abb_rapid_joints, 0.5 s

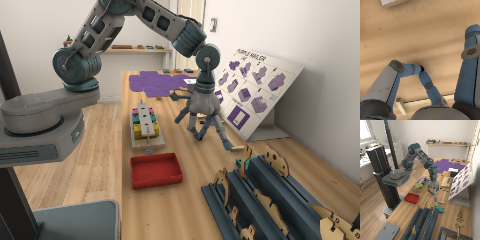R joints -38 62 34 92 0 54 -56, 581 -77 825, 0 0 -100, 85 52 0, 2, tips 0 -11 156, 114 0 146, 0 10 155, -114 0 147. Torso joints 518. Base. Camera 357 -639 1186, 23 86 -46, 97 -23 5
MoveAbsJ [-37.6,62.2,33.9,92.5,0.0,53.6,-55.9], vmax, fine, tool0;
g_MoveTo 2.0;
Set_thumb [0.0,-11.2,156.0];
Set_index [113.6,0.0,146.5];
Set_middle [0.0,9.8,155.4];
Set_ring [-113.6,0.0,147.0];
Set_torso [518.5];
Set_base [0.0,0.0,0.0];

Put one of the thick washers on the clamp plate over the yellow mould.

MoveAbsJ [-41.6,73.8,15.0,107.1,0.0,57.9,-52.9], vmax, fine, tool0;
g_MoveTo 0.0;
Set_thumb [0.0,-8.2,154.6];
Set_index [103.3,0.0,153.4];
Set_middle [0.0,4.9,153.0];
Set_ring [-105.0,0.0,152.4];
Set_base [-0.1,0.0,0.0];
